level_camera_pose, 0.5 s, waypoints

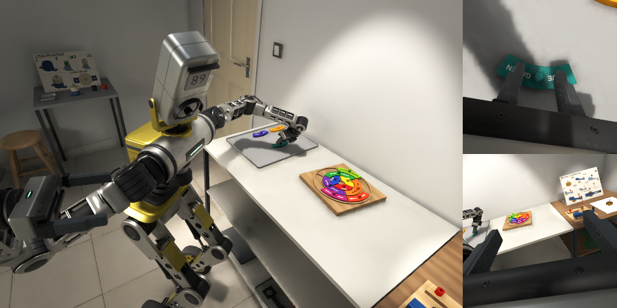R -228 335 353, 95 7 31, 31 -3 -95, 110. L 306 753 1271, -28 81 51, 88 0 48, 40. Base. Camera 786, 1 55 83, 100 -3 0
R443584338595507531531497405110 L576688568472581551588500548040 B500500500

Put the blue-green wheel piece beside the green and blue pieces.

L576688568472581551588500548027
